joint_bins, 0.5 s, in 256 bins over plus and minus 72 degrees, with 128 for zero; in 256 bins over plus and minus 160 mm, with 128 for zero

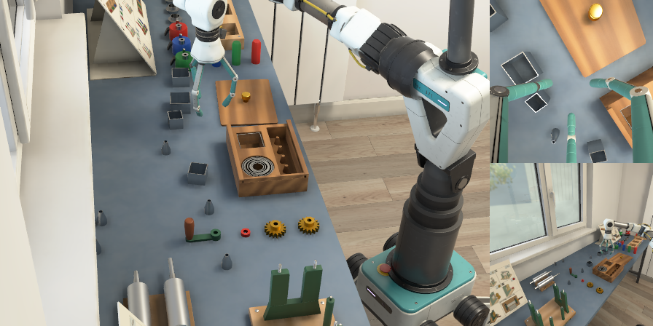R joints -28 95 55 103 -83 103 106, 457 -451 77, 0 1 -100, -2 100 1, 76, tips 0 -45 200, 38 22 200, -38 22 200. Torso joints 191. Base. Camera 1342 974 1287, -44 -62 -64, -83 56 3

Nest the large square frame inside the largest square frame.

131 127 124 105 121 127 106 110 128 128 128 128 128 128 128 128 128 128 128 128 128
